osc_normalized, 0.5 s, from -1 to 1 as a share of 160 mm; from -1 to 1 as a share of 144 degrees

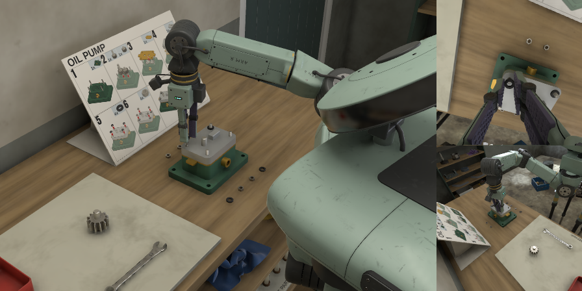R 705 -72 126, 0 0 -100, 52 -85 0, 15. Base. Camera -154 598 848, 61 -55 -57, -67 -75 1

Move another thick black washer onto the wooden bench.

[0.340, 0.187, 0.030, 0.000, 0.000, 0.000, 0.99, 0.000, 0.000, 0.000]
